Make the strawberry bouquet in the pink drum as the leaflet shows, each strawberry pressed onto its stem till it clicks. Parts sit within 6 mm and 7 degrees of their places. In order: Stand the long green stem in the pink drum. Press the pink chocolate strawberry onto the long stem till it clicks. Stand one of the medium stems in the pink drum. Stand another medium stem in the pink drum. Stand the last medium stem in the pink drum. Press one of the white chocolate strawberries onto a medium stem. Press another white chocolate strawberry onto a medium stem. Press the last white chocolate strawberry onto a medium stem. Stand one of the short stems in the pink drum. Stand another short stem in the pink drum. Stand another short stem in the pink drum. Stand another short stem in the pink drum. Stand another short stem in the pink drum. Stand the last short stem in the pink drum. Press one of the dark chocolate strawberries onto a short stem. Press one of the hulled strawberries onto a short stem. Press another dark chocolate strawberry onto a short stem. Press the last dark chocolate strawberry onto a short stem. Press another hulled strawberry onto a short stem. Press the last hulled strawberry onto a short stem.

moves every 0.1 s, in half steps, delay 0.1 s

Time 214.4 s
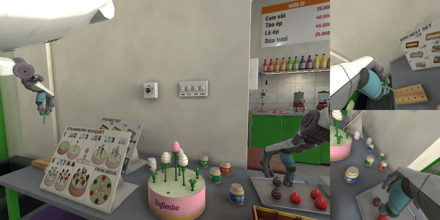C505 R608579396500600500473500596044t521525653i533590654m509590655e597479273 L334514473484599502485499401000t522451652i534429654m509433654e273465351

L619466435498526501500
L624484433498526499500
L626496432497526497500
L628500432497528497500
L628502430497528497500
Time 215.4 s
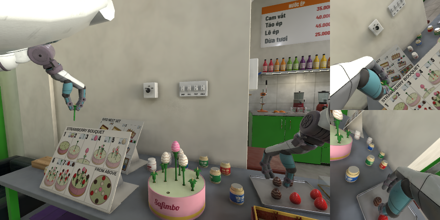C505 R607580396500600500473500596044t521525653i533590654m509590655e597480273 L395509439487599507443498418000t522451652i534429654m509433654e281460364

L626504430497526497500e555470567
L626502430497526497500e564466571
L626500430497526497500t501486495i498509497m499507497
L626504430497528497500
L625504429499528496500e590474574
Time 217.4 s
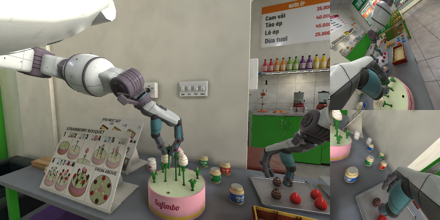C505 R608579396500600500473500596044t521525653i533590654m509590655e598479272 L500547381502599510400503498000t522451652i534429654m508433654e370462418

L499574502
L499552502
L498526501
L498510501
hold
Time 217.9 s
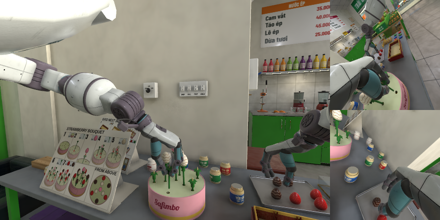C505 R608579396500600500473500596044t521525653i533590654m509590655e598479272 L500562381504599510400504498000t522451652i534429654m509433654e370475418

hold
hold
L498502499498500501500
L495506497496500499500
L495508497
L496510499
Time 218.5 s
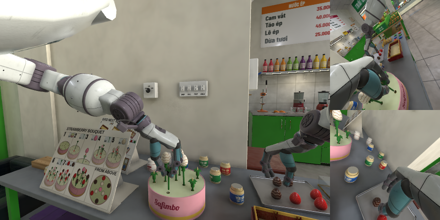C505 R608579396500600500473500596044t521525653i533590654m509590655e598479273 L499563380504600508400504498000t522451652i534429654m509433654e369475418

L499510498
L500512500
L500512500
L500512500
L500510500
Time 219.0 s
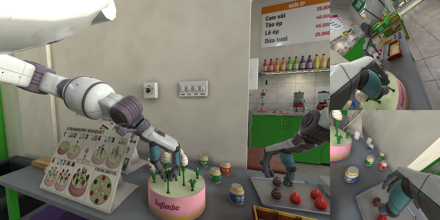C505 R608579396500600500473500596044t521525653i533590654m509590655e598479273 L499566380504600508400504498000t522451652i534429654m509433654e368478418

L500510500
L500510500
L500512500
L500510500
L500510500t500487495i498510496
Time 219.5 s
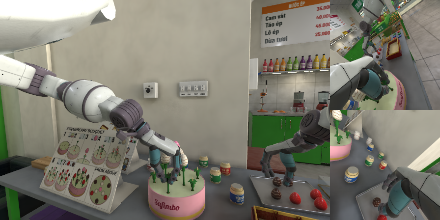C505 R608579396500600500473500596044t521525653i533590654m509590655e598479273 L499569380504600508400504498000t522451652i534429654m509433654e369481417

L500512500
L500512500
L500512500
L500510500
L500510500e504500501
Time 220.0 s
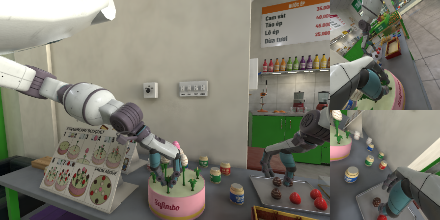C505 R608579396500600500473500596044t521525653i533590654m509590655e598479273 L499572380504600508400504498000t521452652i534430654m509433654e369483417

L500510500
L500512500
L500512500
L501510502
L501510502
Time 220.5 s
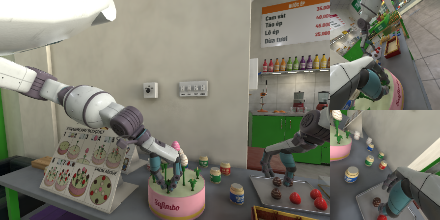C505 R608579396500600500473500596044t521525653i533590654m509590655e598480272 L499574380504600508400504498000t521452652i534430654m509433654e369484417

L499510502
hold
L500500500
hold
Lt502486496m500505498
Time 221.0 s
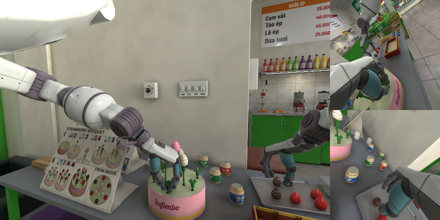C505 R608579396500600500473500596044t521525653i533590654m509590655e598480272 L499575380504600508400504498000t521452652i534430653m509433654e369485417

hold
hold
hold
R498518499 L501502502t501492498i499505498m500503499
R497536497 L501504502t500499500i500501500m500501500
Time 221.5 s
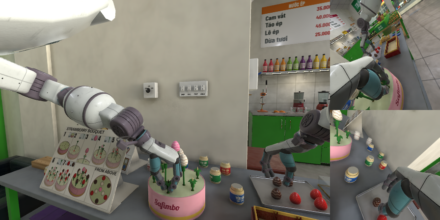C505 R608579396500600500473500596044t521525653i533590654m509590655e598479272 L499575380504600508400504498000t521452652i534430654m509433654e369485417

R497552497 Lt500501500i500499500m500499500
R499556498
R498550501 Lt500501500i500499500m500498500
R500538500t500501500i500499500m500498500 L500500500i500499500
R498522501t500505500i500496500m500495500 L500488500t500504500i500495500m500494500
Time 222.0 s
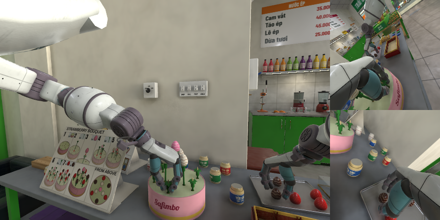C505 R607592396500600500473500596044t521525653i533590654m509590655e596486275 L499575380504600508400504498003t521454653i534428654m509432654e369485417

R500512500m500495500e500500506 L500476500t500510500i500490500m500487500
R500502500i500496500m500495500 L500464500t500512500i499485500m500483500
Rt500504500i500496500m500495500 L498458501t500510500i499490500m500489500
Ri500496500m500495500 L497442503i500496500e495452504
Rt500504500i500496500m500495500 L494430508i500502500e490440503
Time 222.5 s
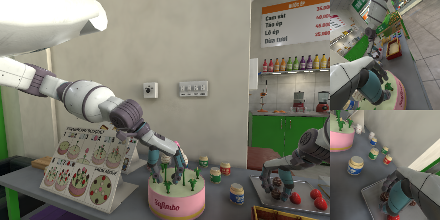C505 R607594396500600500473500596032t522531653i533584654m509583655e596487276 L499567380504600508400504498031t521466653i533414654m509416654e368481417

Rt500504500i500496500m500495500 L486416525498494501500i500503501m500501501e475432501
Rt500499500i500496500m500500499 L476412540496490501500i500502501e460430497
Ri500496500m500500499 L465416558496488501500e445432491
Ri500496500 L457426569496488501500e436438487
Ri500496500 L450440579496488501500e430448483
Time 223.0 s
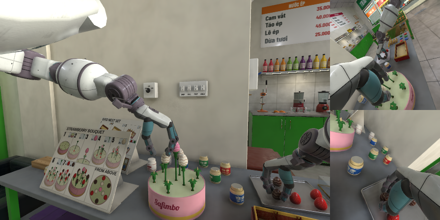C505 R607594396500600500473500596028t522531653i534578655m509581654e596486276 L492544392504600506401504490030t521467653i534416655m509416655e356460416

Ri500498500 L447450584499488502500e432458480
Rt500506499m500498499 L446456588499488502500e438466478
Rt500510498i500498499m500496499 L446464588496488501500e440474478
L445470591496488501500e441482477
Ri499497499m500496499 L443466591499488502500e443484477
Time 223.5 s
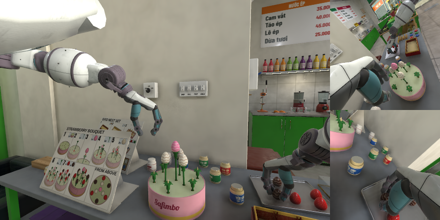C505 R607594396500600500473500596023t522534653i534575654m509580654e596487276 L479534412502600504402503480030t521467653i534416655m509416655e342453412

Rt501508498m500494498 L443468591499488502500e452484478
Rt501510498i499496499 L443472591496488501500
L444476593498488501500
Rm499494498 L444484593499486502500
Rt500509498 L443504591499486502500e476506488
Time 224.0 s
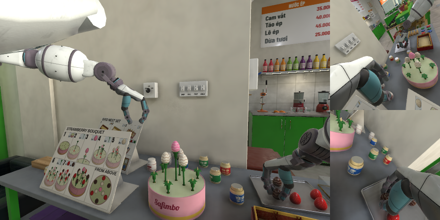C505 R607594396500600500473500596021t522535653i533575654m509580654e596486276 L464526437501600502405502470030t521467653i534416655m509416655e329451406

L446522586498488501500e481510491
L455548569498490501500
L470564548499492502500
L486562525
L496546509
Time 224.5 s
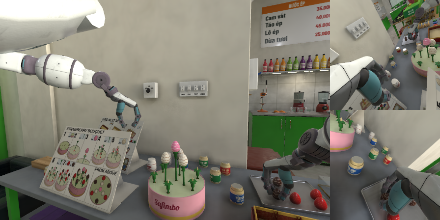C505 R607594396500600500473500596021t522535653i533574654m508580654e596486276 L452536454500600499408499461030t521467653i534416655m509416655e325456404

L501526502
hold
L499500498
hold
hold
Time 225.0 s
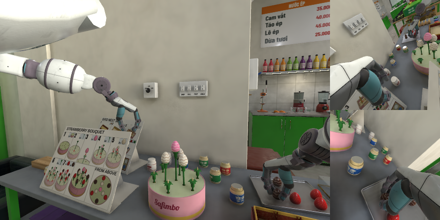C505 R607594396500600500473500596021t522535653i533574654m508580654e596486276 L452541455500600500408499461030t521467653i534416655m509416655e325459405

hold
R500488500
R498474501
R480460502 L500500500
R453456503
R430454503
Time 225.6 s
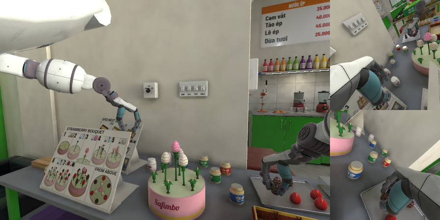C505 R604588396500600500474500596021t522535653i533574654m508580654e597484274 L452541455499600500408499461030t521467653i534416655m509416655e325459405

R418454505t500511498i500496499m500493498e506462492
R410456507t500513497i499495498m500492497e505462496 Le500494500
R406458506t500515496i499494498m500491497e502468501
R404458507t500514496e501472504
R406458506501498502500t500515496m500490497e500476506
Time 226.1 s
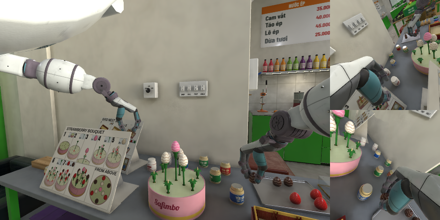C505 R582577397500600500474500597020t521536653i533574654m509579654e598475272 L452541455500600500408500461030t521467653i534416655m509416655e325458405

R404462507e501482510
R404462507e499484513
R404464507e499488517
R406460506e497488520
R403466503499500502500e496492524
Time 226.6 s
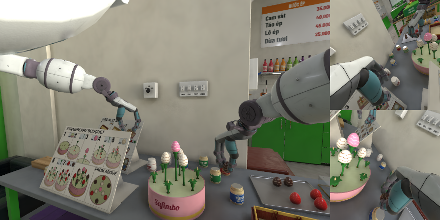C505 R557567399500600501474499596020t521536653i533573654m509579654e598469275 L452541455500600500408500461030t521467653i534416655m509416655e325458405

R406466506e496496528
R415470508e494496531
R426484503e494500531
R443492504
R461502501
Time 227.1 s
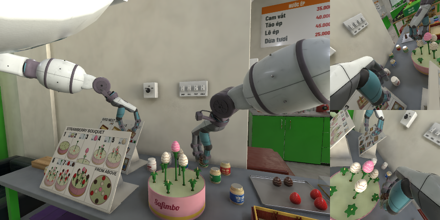C505 R535560401500600500474500597020t521536653i533573654m509579654e597468282 L452541455500600500408500461030t521467653i534416655m509416655e325458405

R482502501
Rt500510498i500498500m499492497
R500500500
hold
hold
